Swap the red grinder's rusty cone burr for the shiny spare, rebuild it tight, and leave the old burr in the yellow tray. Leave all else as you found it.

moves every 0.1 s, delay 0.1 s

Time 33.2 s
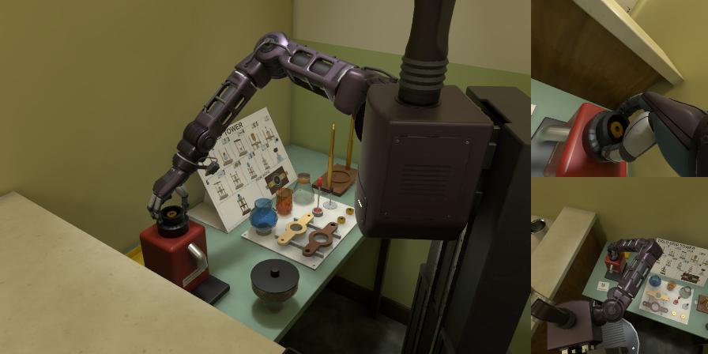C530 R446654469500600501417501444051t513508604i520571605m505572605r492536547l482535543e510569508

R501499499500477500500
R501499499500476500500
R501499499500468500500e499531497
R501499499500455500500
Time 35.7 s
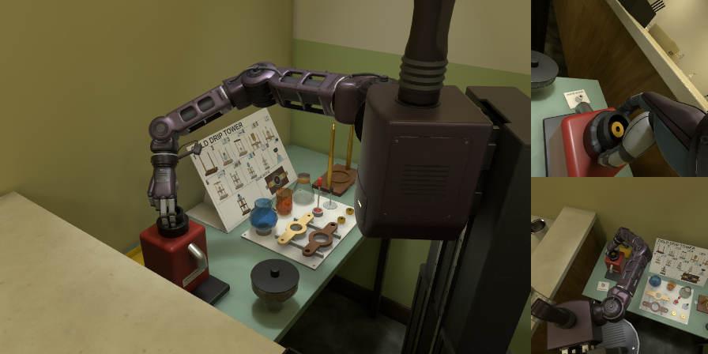C530 R446654469501600501492501400066t512499604i520578605m505578606r492534551l482533546e504583503

R501498497499543501500
R501499497499528501500r500500502l501499502e506480504
R500499498499520500500r500500502l501500501
R500500499500517500500
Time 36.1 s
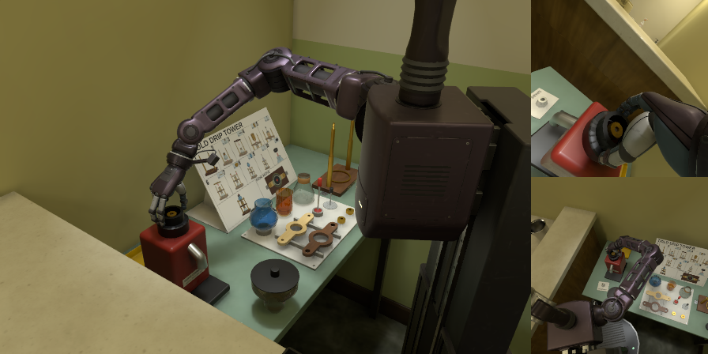C530 R446653469500600500437500422064t512501604i520578605m505578606r492534553l482533549e512576510

R501500499500517500500
R501499500501518500500r500499501e491477489
R501499500500517499500e494483492
R502499498500516499500e500495499
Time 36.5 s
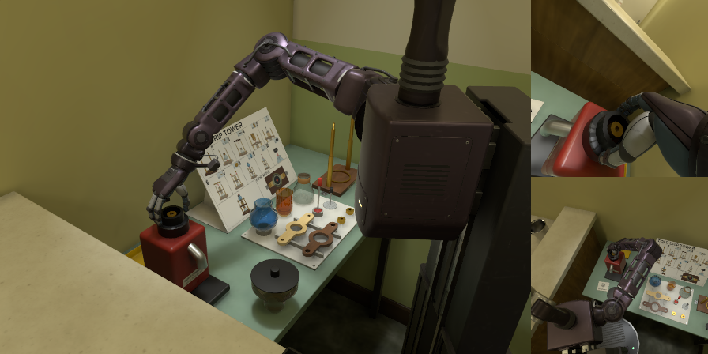C530 R446654469500600501420500439064t512501604i520578605m505578606r492534555l482533550e509567507

R502500498500516500500
R500500499500516501500
R500499500500516501500
R500499499500516500500
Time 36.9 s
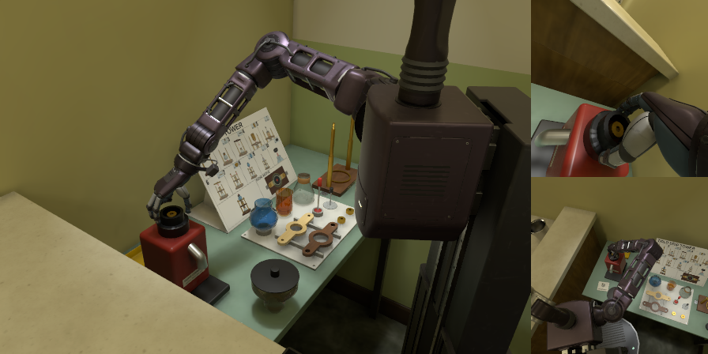C530 R446654469500600500409500458064t512501604i520578605m505578606r492533555l482533550e511569508

R500499499500516500500
R500499499500518500500
R501500499500531500500
R501500499500546500500
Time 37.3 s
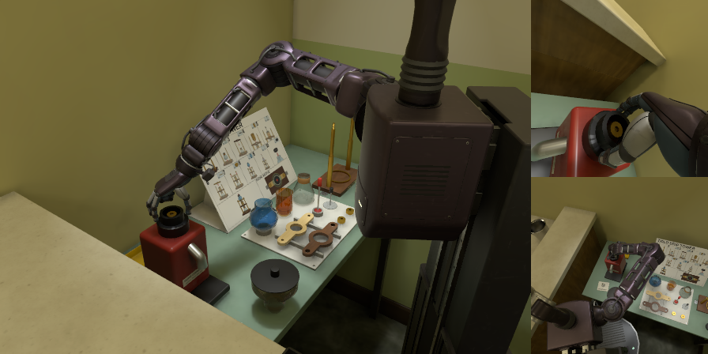C530 R446653469501600500402500479064t512501604i520578605m505578606r492533555l482533550e513575511

R500499499500556500500e480513483
R500499498501558500500e471504474
R500500498501558500500e465494465
R501500498501557500500
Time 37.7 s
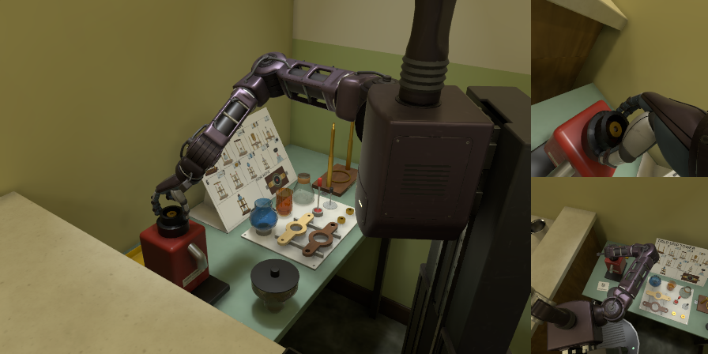C530 R446653469501600499412501547064t512501604i520578605m505578606r492533555l482533550e506580505

R501499499501557500500
R502500499501558499500e465469442
R500497500501559500500e469469439
R500497499501558500500e478483446
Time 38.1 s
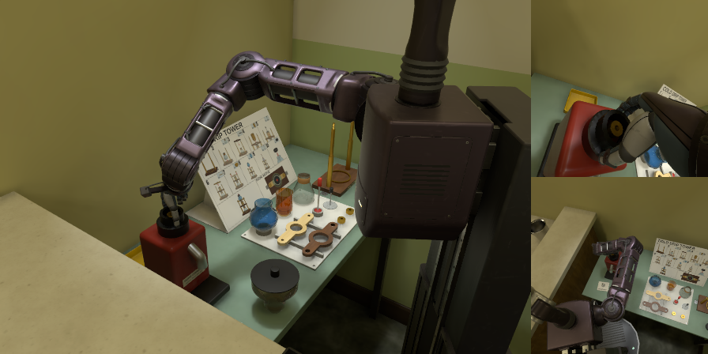C530 R446654469500600499469501595064t512501604i520578605m505578606r492533555l482533550e492573487

R500498499500550500500e485493457
R500498499500538500500e490497466
R500499499500523500500
hold
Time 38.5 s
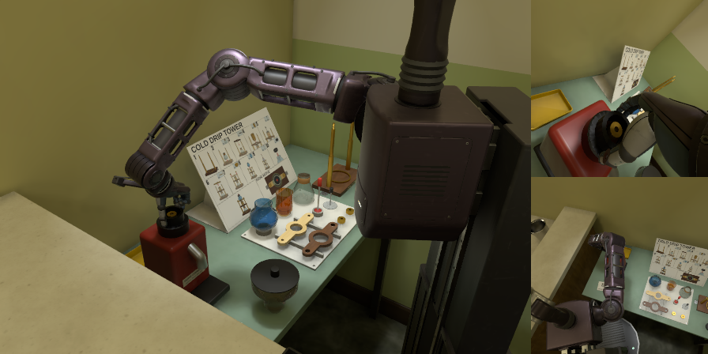C530 R446654469500600500537500593064t512501604i520578605m505578606r492533555l482533550e485569470

hold
hold
R501499499500499500500t500506500i500495500m500495500
R501499499500498500500
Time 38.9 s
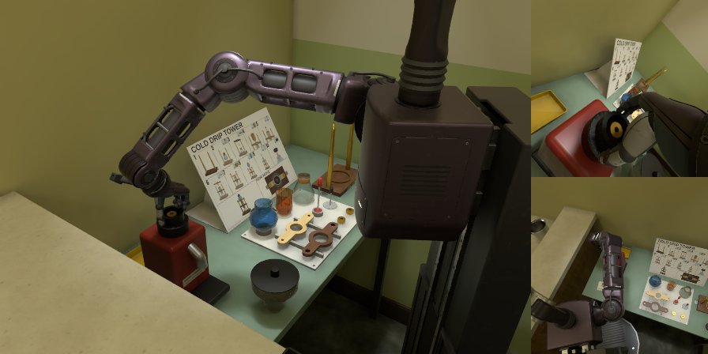C530 R446653469500600500544500590064t512501604i520577605m505578606r492533555l482533550e485569468

Rt500506500i500495500m500495500
R501499499500498500500t500505500i500495500m500495500
Rt501500500i500495500m500495500
R501499499500496500500t500502500i499499500m500499499
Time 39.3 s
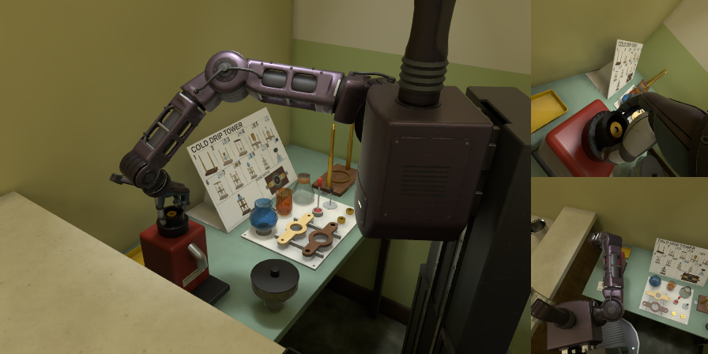C530 R446653469500600500542500591054t513506604i520572605m505572606r492533555l482533550e485569468

R501499499500486500500t500511500i499496500m500496499r500500499
R501499499500472500500t500521498i499492499m500493498r500500497l500500498
R501499499500458500500t501525496i499488499m500490498
R501499500500448500500l500500498e511482524
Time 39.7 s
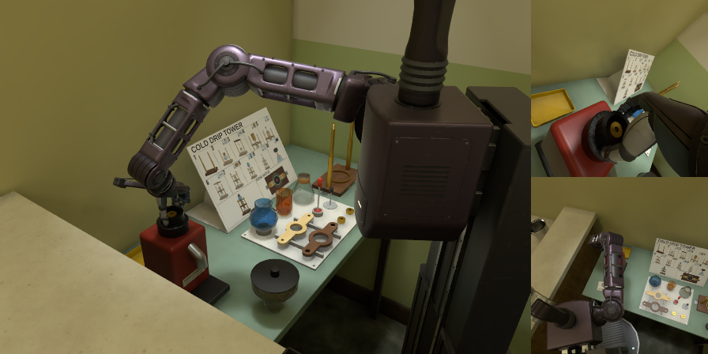C530 R446653469500600500517500598051t513507604i520572605m505571605r492533554l482533549e486566470

R502499500500444500500t501524496i499487499m500488498r500500498l500500498e516495541
R502499499500443500500r500500498e522510555
R501499499499443501500t500524496r500500498l501500498e530520563
R501499499499443501500e535525560
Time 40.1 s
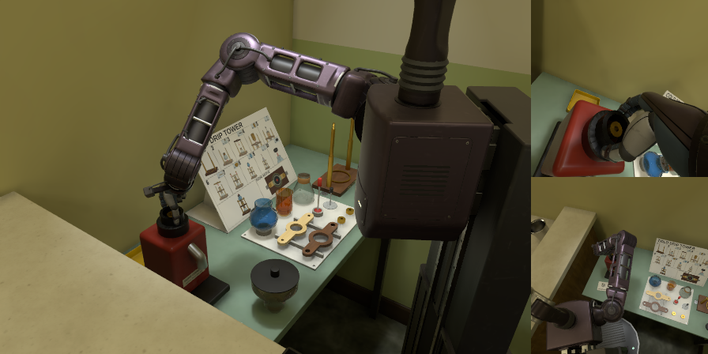C530 R446653469501600500444501583051t513508604i520572605m505571605r492533551l482533546e492564484

R501499498499442501500i500487499r500500498l500501498e540529556
R501499498500442500500e543530550
R501499499500443500500e538523538
R502499500500445500500r500501499l500501498
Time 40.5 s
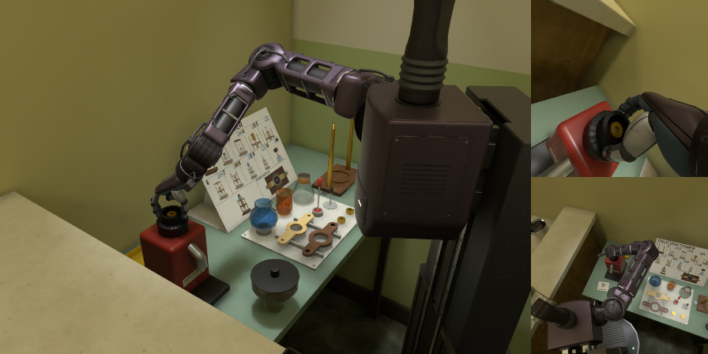C530 R446653468501600500402501519051t511508604i520572605m505572605r492533549l482534544e506574505

R502499499499457501500
R501499499499472501500
R501499499499480500500t503523496r499501499e496483495
R501499499500481499500
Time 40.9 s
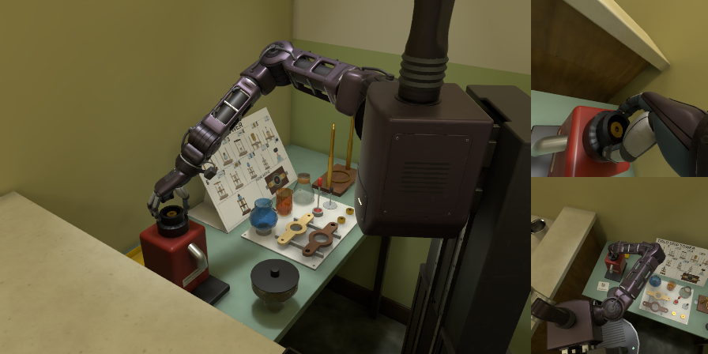C530 R446653469500600500406500466051t511508604i521572605m505572605r492534548l482535543e513574511

R501499499500482500500
R501499499501482500500
R500499499501479501500
R501499498500474500500e515545518
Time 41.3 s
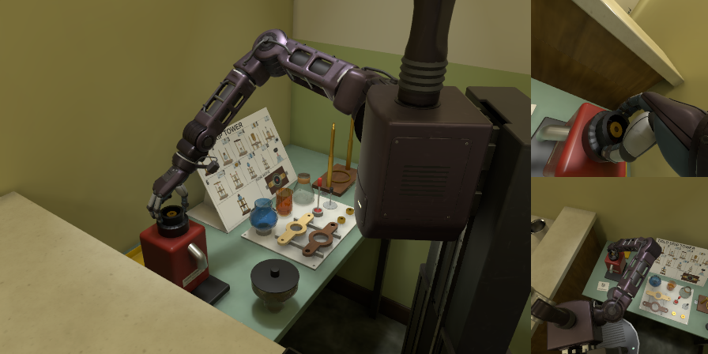C530 R445653469500600501418501443051t512508604i521571605m505571605r491535547l482535543e509567507

R502499499499470500500t503525496i498488499r500501499
R502499500500467500500
R502499499501458500500
R502499499500449500500
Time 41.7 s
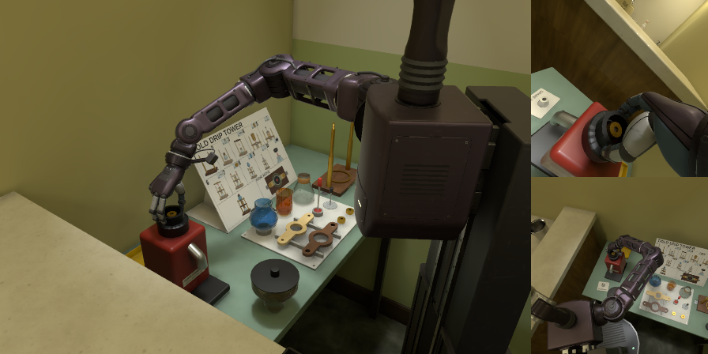C530 R445653469501600500447501415051t513508604i520572605m504571605r491536547l482535542e513581511

R502499499499443500500
R502499499500444501500
R502499498500457501500e471504466
R503499498500472500500t501524496m501489498e478495474
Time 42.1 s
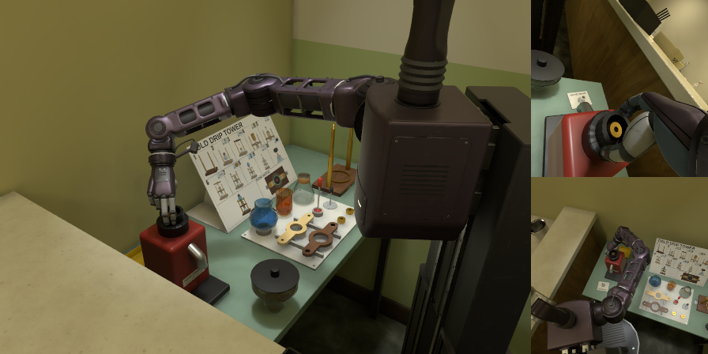C530 R445653469500600500518500402051t513508604i520571605m504571605r491536547l482535542e502590500

R503499498501480499500e480484475
R503499499501483500500e480479475
R502499500e486481481
R501499500501496500500
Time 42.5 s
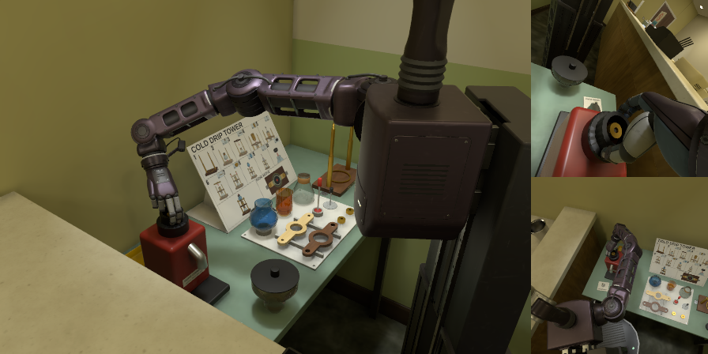C530 R445653468500600499544499410051t512507604i520571605m505570605r491536547l482535542e494585490

hold
R502499500
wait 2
R502499500500501500500t500513499i500494500m500495499
Rt501500500i500499500m500499500
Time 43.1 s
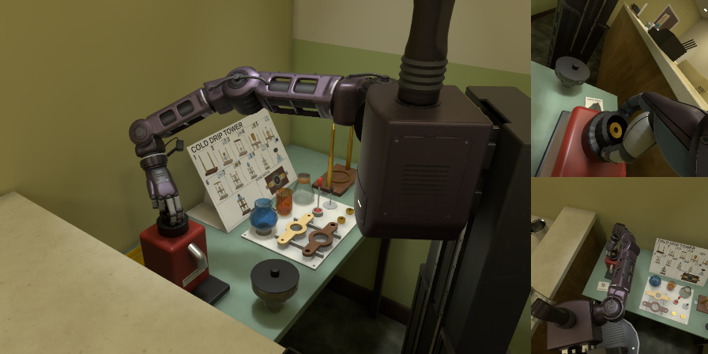C530 R445653468500600500545500411051t512507604i520571605m505570605r491536547l482535542e492583487

R501499499500502500500t500498500i500502500m500502500e502504503
R501499499500504500500t501496500i500504500m500504500e504504506
R501499499500515500500t501493500i500508500m500508500r500500501l500499501e512502518
R502500499501529500500t501495500i500505500m500506500r500499505l500498504e522500532
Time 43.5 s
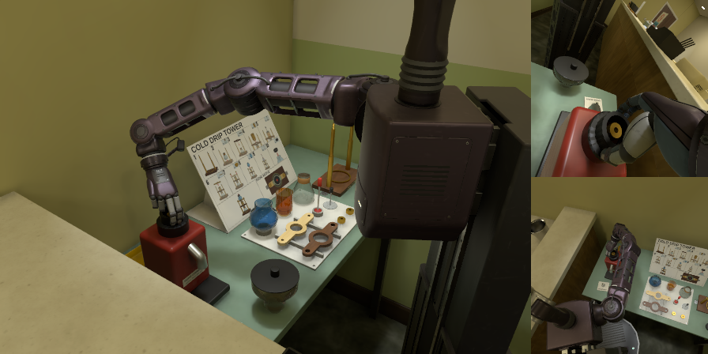C530 R446653469500600500543500409056t512504604i520573605m505573605r491536547l482535542e493584489

R502499500501543501500t500498500i500502500m500502500r500499504l500499503e531499543
R501499500500551501500l501498503
R500498499500556501500t500501500r500498503l501499504e535492537
R501499498500555500500
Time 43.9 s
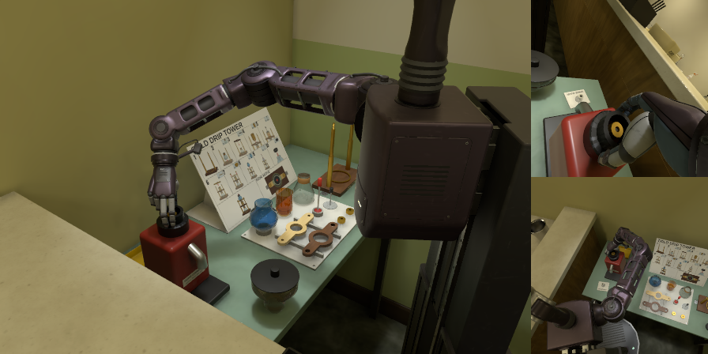C530 R446653469500600501492501400065t512500604i520578605m505578605r491535551l482533546e504583503

R501498497499542501500r500499502
R501498497499528501500r500500502
R500499498499519500500l500500501e501483500
R500500499500516500500
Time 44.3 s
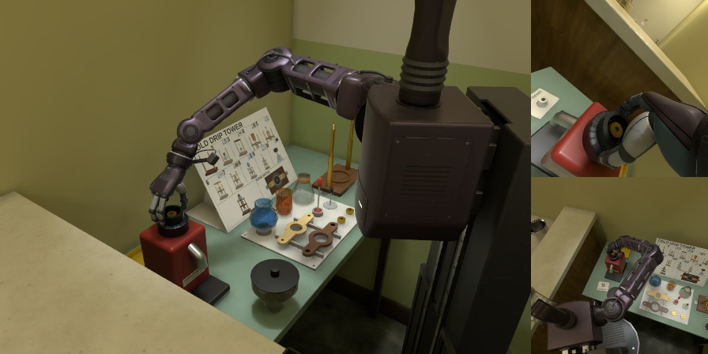C530 R446653469500600500438500422065t512500604i520578605m505578605r492533554l482532549e512577510

R501500499500515500500r500501501
R501500499500516500500
R501499499500516500500e492481490
R501499499501516499500e498489496
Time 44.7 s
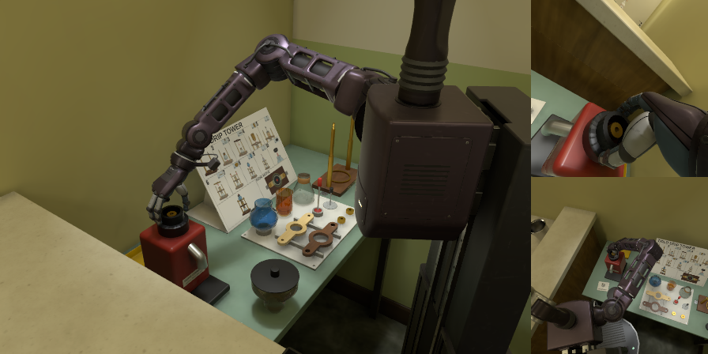C530 R446653469500600500422500437065t512500604i520578605m505578605r492534555l482532550e509568507

R502499498500515499500e504502504
R501499499500516500500
R501500499500516501500
R500499500500517501500
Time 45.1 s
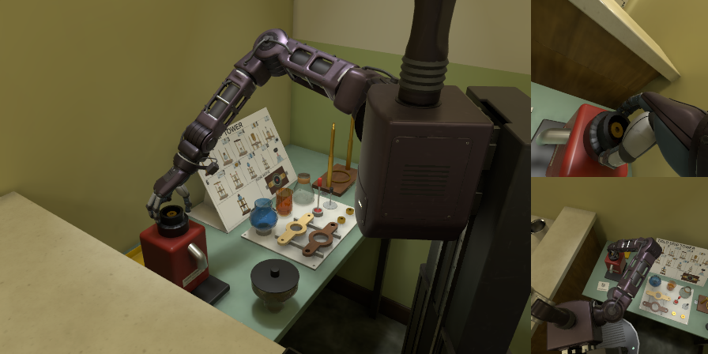C530 R446653468501600500411501455065t513500604i520578605m505578605r492534556l482532550e510567507

R500499500500516500500
R500499499500516500500
R500500498500524500500e502518503
R500500499500540500500
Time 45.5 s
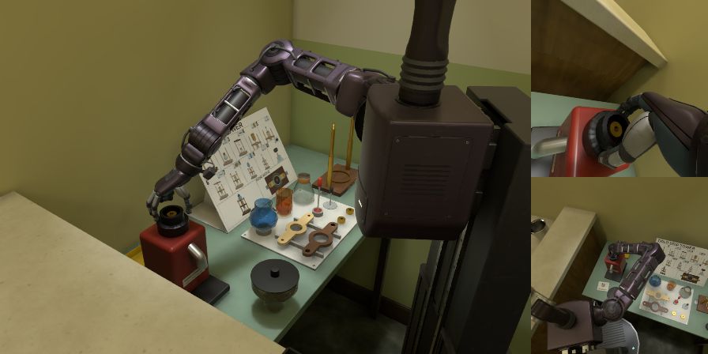C530 R446653469501600500403501476065t512500604i520578605m505578605r492534556l482532550e513574510

R501500500501552500500
R500499499501557501500e474508477
R500499497500558500500e468499470
R500499498500557500500e463488461
